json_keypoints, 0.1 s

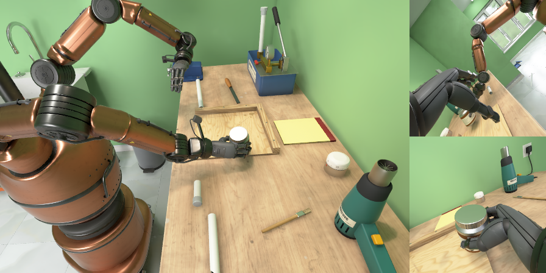R 705 -91 77, 59 73 -34, 78 -63 -1, 58, tips 13 5 105, 17 75 105, 3 76 105, -11 73 102. L 499 92 191, -13 -51 -85, 4 85 -52, 81, tips 13 10 103, 18 -89 104, 3 -89 105, -11 -90 102. Camera 612 -668 573, -3 78 -63, 100 -3 -7
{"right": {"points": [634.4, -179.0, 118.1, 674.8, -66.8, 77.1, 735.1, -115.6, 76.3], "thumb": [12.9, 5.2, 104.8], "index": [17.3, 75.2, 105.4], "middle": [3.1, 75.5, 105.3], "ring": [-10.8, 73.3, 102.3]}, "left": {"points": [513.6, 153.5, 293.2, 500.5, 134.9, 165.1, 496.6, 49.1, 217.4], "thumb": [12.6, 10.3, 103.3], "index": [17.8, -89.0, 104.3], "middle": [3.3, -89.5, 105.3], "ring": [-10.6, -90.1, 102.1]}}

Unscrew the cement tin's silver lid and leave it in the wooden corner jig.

{"right": {"points": [611.1, -154.2, 117.1, 643.5, -41.7, 76.2, 696.8, -74.8, 75.4], "thumb": [17.9, 58.4, 84.3], "index": [16.8, 42.3, 99.4], "middle": [3.3, 57.6, 102.3], "ring": [-10.5, 67.1, 102.1]}, "left": {"points": [515.5, 144.1, 295.4, 506.9, 136.3, 165.8, 494.8, 47.3, 211.0]}}
